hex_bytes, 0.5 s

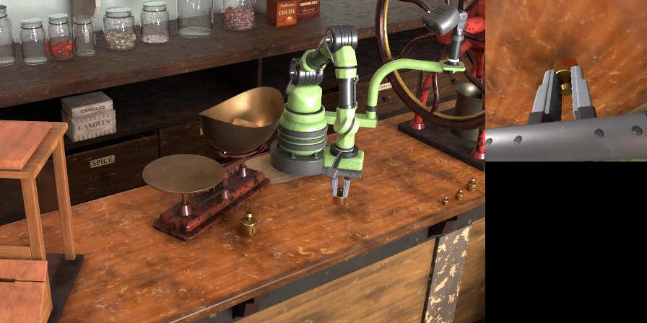R 262 828 1488, 0 100 0, -98 0 22, 15. Camera 890, 1 45 89, 100 -2 0

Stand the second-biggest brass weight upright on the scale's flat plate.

A2CC244DC801811B6BFEB
